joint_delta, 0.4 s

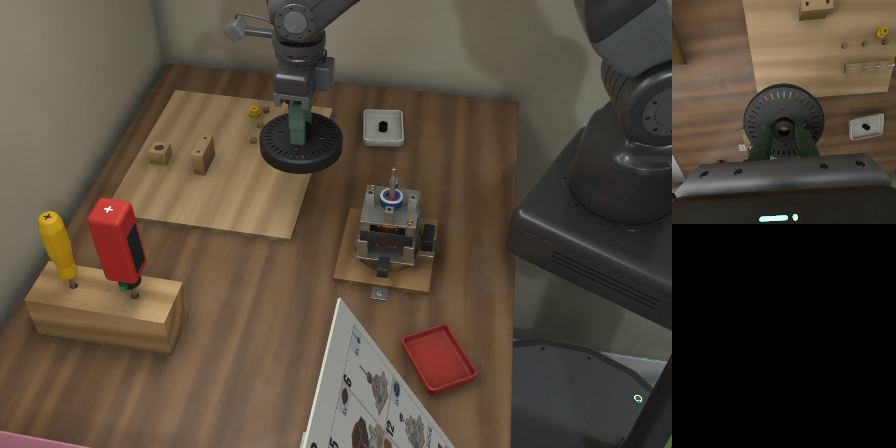R joints -37 36 95 0 49 11, 465 220 968, 1 0 -100, 44 -90 0, 31. Torso joints 508. Camera -86 896 1633, 42 -58 -70, -81 -59 1

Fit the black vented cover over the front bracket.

R429368600502535570492
